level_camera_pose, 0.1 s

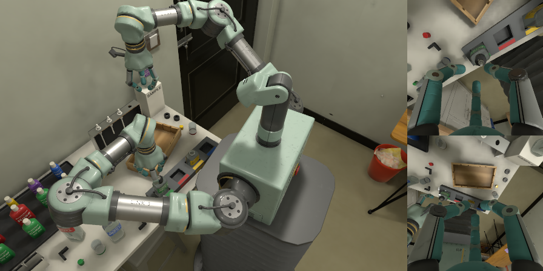R -219 687 807, 0 100 0, 73 0 68, 24, tips 0 -20 146, 17 10 146, -17 10 147. L -191 891 574, 0 100 0, 68 0 73, 38, tips 0 27 146, 22 -17 146, -24 -10 146. Base. Camera 1958, -1 77 64, 100 2 0
R445672452500600500573500568024t500500500i500500500m500500500 L452723393500600500568500573038t500500500i500500500m500500500 B500500500

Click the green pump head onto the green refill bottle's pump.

L442720383500600500558500581041t500501500i502502500m499496500
